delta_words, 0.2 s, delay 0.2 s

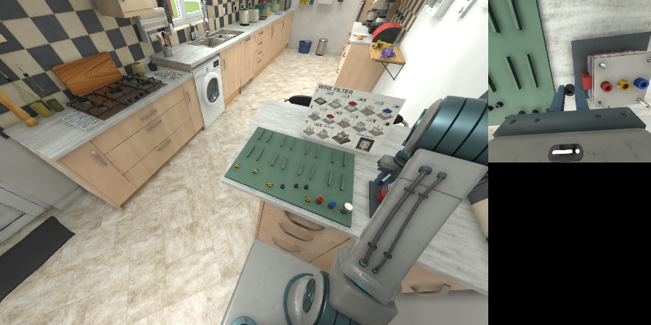R 556 554 367, 0 100 0, 89 0 -45, 18. Base. Camera 669, 0 76 65, 100 0 0

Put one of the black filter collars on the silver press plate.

R right 71 up 27 away 14 tipaway 0 close 11 B500500500
